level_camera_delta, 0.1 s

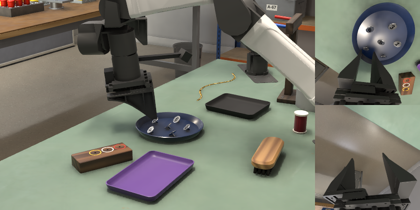R -39 329 1470, 2 100 -2, 7 -2 -100, 75. L -12 413 1099, 12 99 5, 9 4 -100, 29. Camera 448, 0 34 94, 100 1 0

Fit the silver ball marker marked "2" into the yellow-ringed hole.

L499505503502499500501
